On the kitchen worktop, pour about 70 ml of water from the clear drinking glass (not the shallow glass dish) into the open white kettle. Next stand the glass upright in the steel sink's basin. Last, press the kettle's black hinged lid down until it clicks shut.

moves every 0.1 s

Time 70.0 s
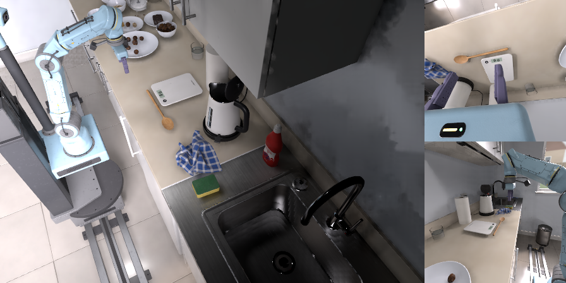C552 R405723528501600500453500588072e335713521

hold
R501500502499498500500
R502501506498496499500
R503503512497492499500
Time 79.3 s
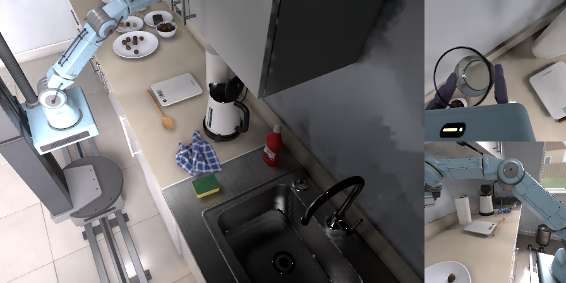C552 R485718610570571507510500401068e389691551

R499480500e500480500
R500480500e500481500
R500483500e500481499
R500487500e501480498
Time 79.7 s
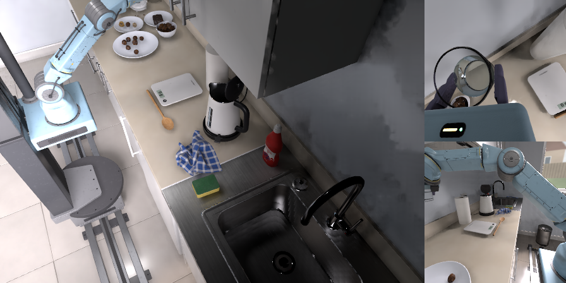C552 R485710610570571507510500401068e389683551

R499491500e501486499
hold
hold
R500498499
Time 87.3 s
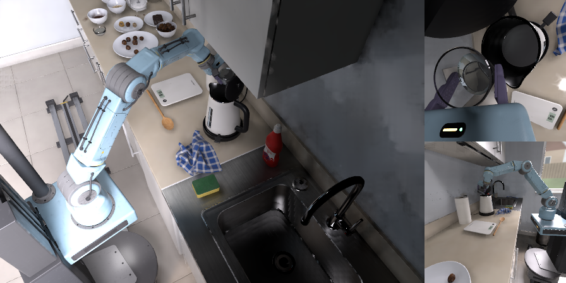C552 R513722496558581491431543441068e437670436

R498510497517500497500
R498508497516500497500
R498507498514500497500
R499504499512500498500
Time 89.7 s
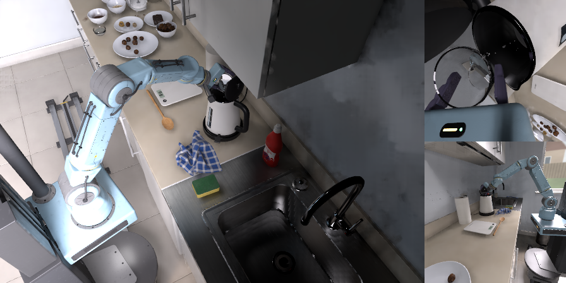C552 R512727494565570528437571469068e432661421

R500495500482499503500
R500495500482499503500
R499494501481500503500
R500492502482500503500
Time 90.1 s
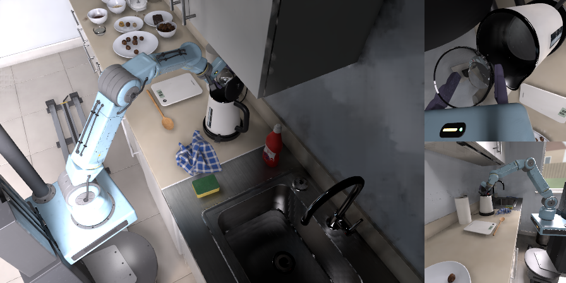C552 R512725495561579507433556451068e435664426

R501490503482500503500
R501488503481500502500
R501488504481500502500
R500488504481500503500
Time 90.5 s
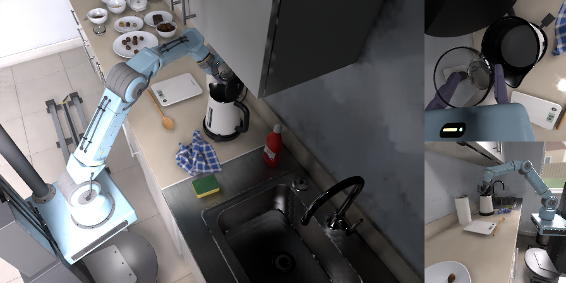C552 R512720496557581485431537438068e437671436

R498489502481500503500
R489490495481499503500
R480492487482499503500
R477491483482500502500
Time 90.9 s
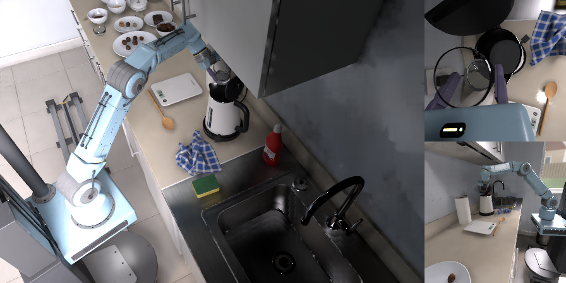C552 R507716493552577463430514430068e435675445

R479493485483501502500
R484495489487500502500
R490497492492500501500
R495498495496500500500
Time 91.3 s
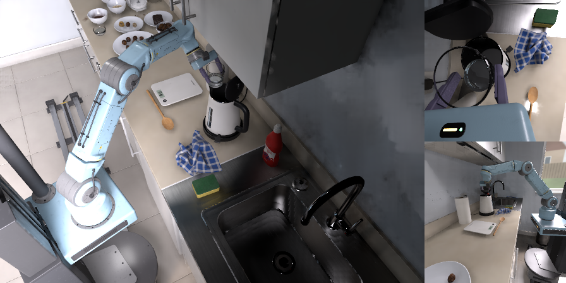C552 R500715489550571451429501429068e430674447

hold
R500499500
hold
hold
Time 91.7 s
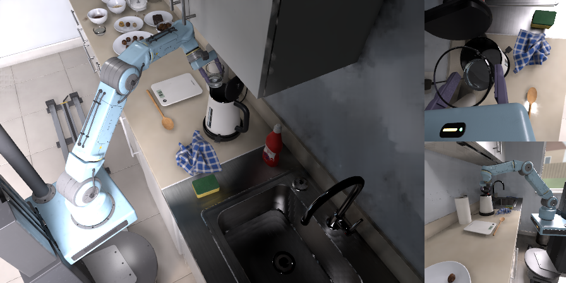C552 R500714489550571450429500429068e429673447

hold
hold
hold
R497499496500499500500
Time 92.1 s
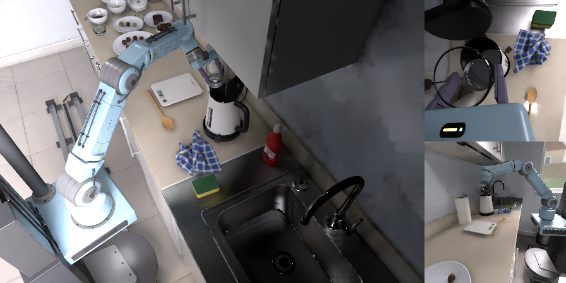C552 R500715489550571450429500429068e429673447

R492498491500498500500
R484497482501495500500
R478497474501493500500
R475496464500491500500
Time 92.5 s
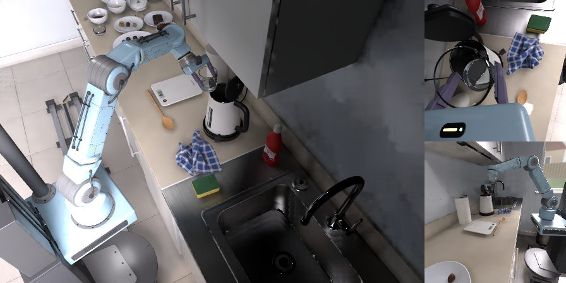C552 R493714480554571455436500423068e424664437

R478497458500489500500
R493500452500488500500
R508504451501488500500
R521507453501489500500
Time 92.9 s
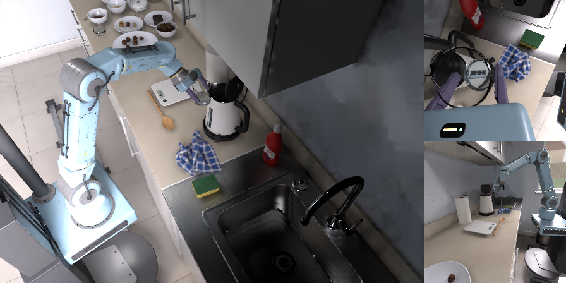C552 R492715459562571465451500413068e414653418

R525508454501489500500
R527510455500489500500
R528512458500489500500
R529515460501489500500
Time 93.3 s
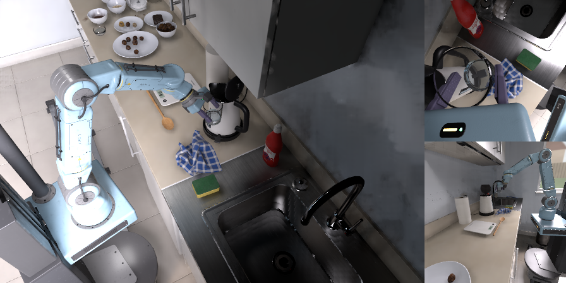C552 R504720440566571476466500406068e412650407

R530519461501490500500
R530522463500490500500
R531525464500489499500
R531525465501489499500
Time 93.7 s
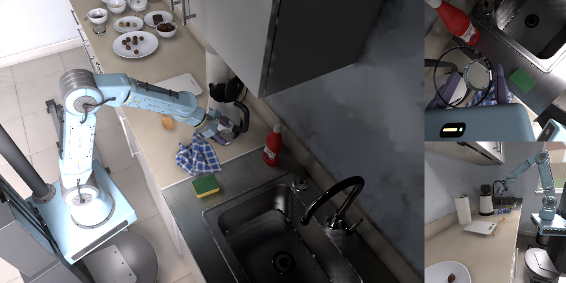C552 R517730423569571487481500402068e417651403

R530525465501489500500
R530525465500489500500e528509490
R529524467500490500500
R522518476501492500500
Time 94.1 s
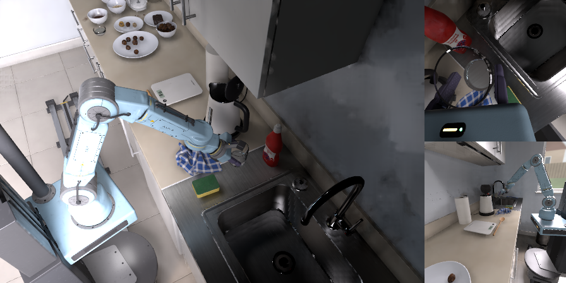C552 R529741409570571497496500400068e428654399

R513510487501495499500
R509506491500497499500
R508507491500497500500e509504510
R508508490500497501500e508507518
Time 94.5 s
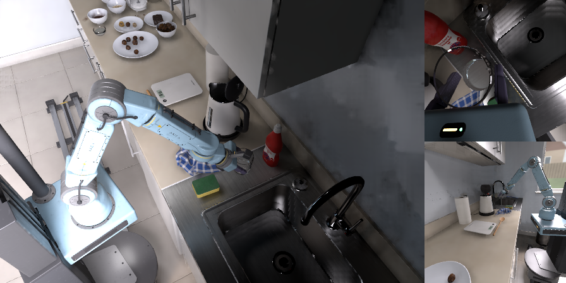C552 R533745404570571502502500400068e433657401

R509505492500497499500e508507518
R509505491500498499500
R517512484500495499500
R527523477500491500500
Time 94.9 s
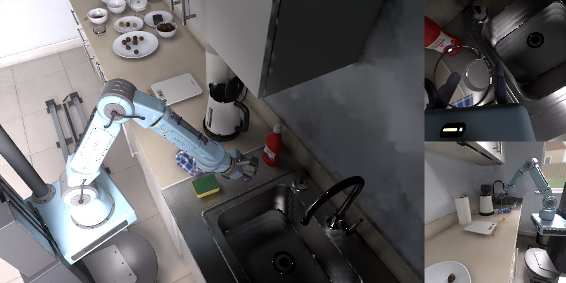C552 R539749399570571506509500400068e439660405

R536529475500490500500
R538530475501490500500
R537531478501489499500
R536533479501490499500
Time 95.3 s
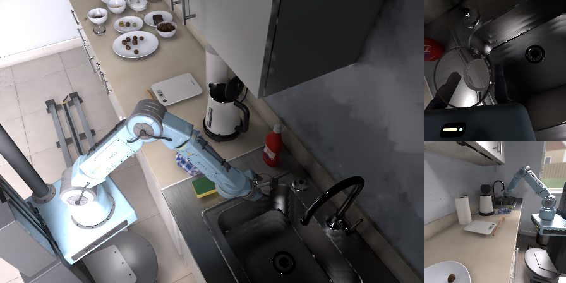C552 R555763388569571517524500403068e458674399

R534535481501493500500
R531538483500495500500
R528543484500497500500
R525545485
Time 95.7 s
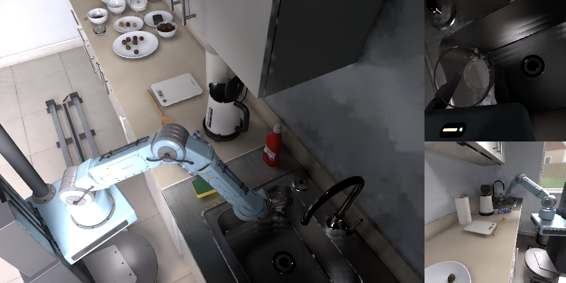C552 R568781380567571521530500405068e473691393

R523546485
R522547486
R519546488
R514543491
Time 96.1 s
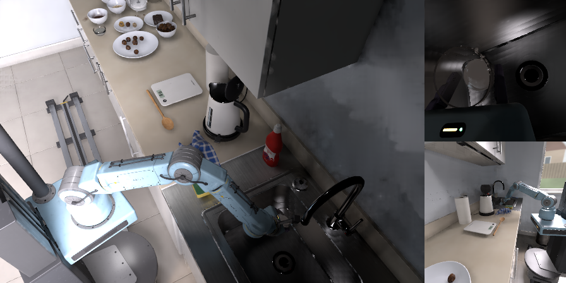C552 R577801375567571521531500405068e483711387

R509540495
R506536497
R503527498
R500518499
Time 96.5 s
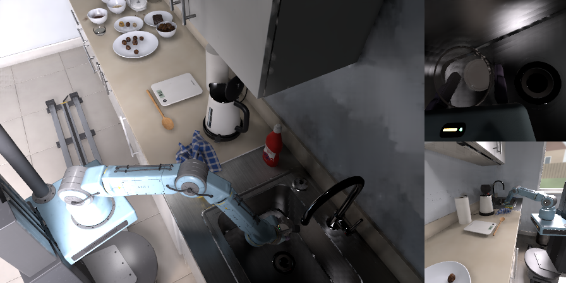C552 R579815373567571521530500405068e487725385

R499508500
hold
hold
hold
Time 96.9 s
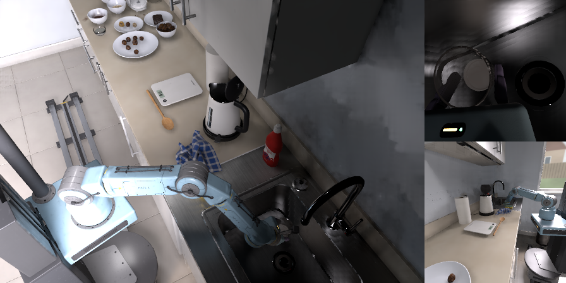C552 R579816373567571521530500405068e488726384

R500501500
R500503500
R500504500
R500504500
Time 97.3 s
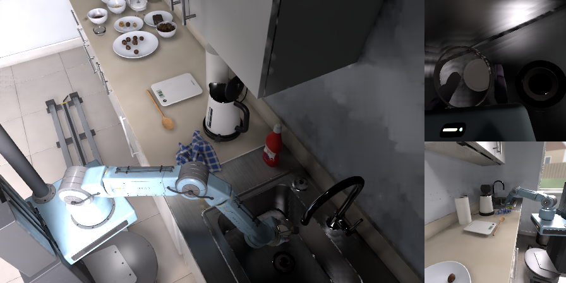C552 R579818373567571521530500405068e488728384

R500504500
R500499500
R500499500
hold
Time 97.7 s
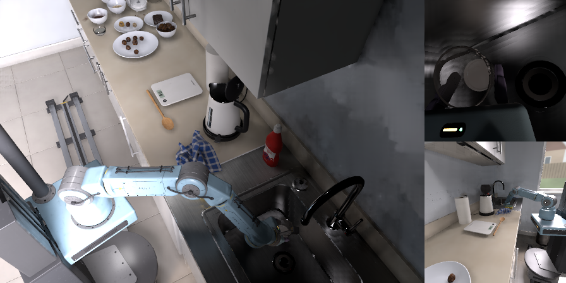C552 R579818373567571521530500405068e488728384

hold
hold
hold
R500500500500499500510
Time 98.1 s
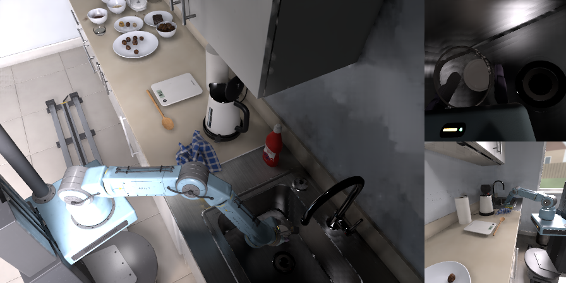C552 R579818373567571521531500405068e488728384

R500500499
hold
hold
R500500500
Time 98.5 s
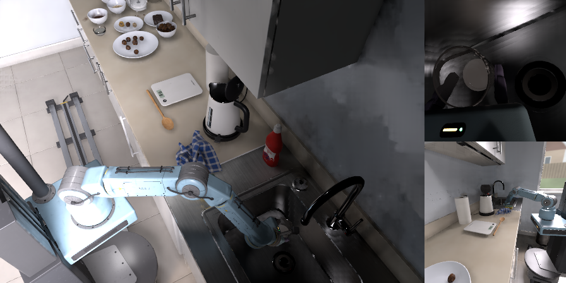C552 R579818373567571522531500405072e488728384

hold
hold
hold
R495494498
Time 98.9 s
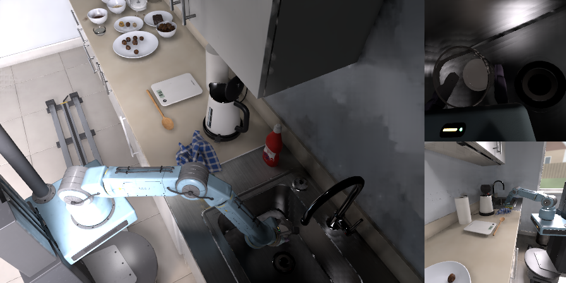C552 R579818373567571522531500405072e488728384

R490487497
R487479496
R487473496
R488461496
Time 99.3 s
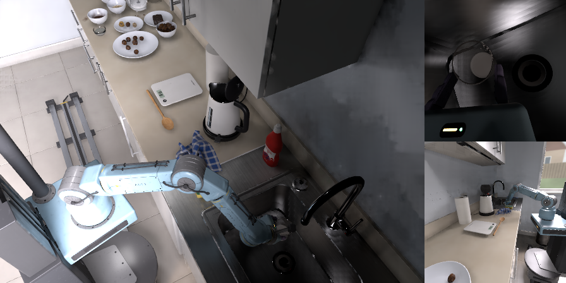C552 R574807371567571522531500405072e485718384

R489451497
R488448499
R486449501
R484449503
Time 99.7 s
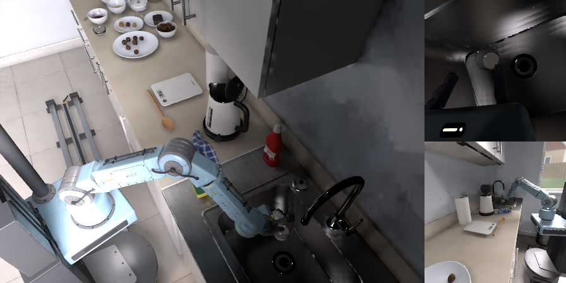C552 R568785371567571522531500405072e478699386

R482448504
R482451507
R482451511500498501492
R480453517500495502500
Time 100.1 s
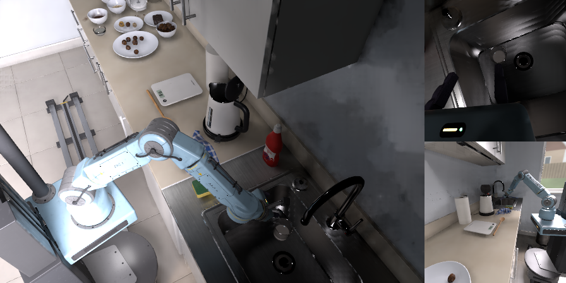C552 R560763375566571523533500406072e466682390

R479456523500493503485
R479458527500491503500
R479459529500491503478
R480461531500491503500
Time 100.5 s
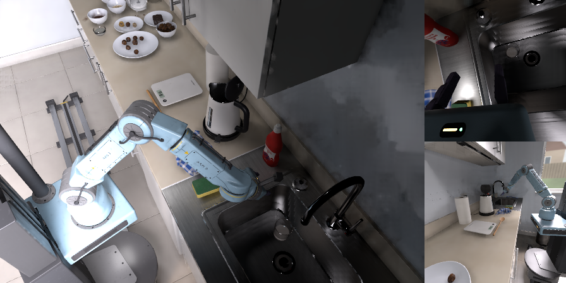C552 R550744387560574531545502410063e454670395

R483463535500491503475
R489469542501491503500
R494476548500491504492
R497480552500490504500
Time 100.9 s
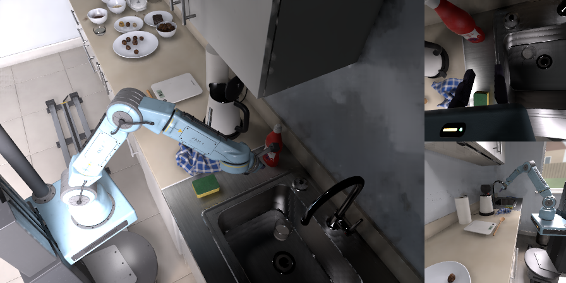C552 R546732406551576539556505418037e446664401

R497481552500491503492
R496481551500491503500
R496481552500491503492
R497481552501491503500
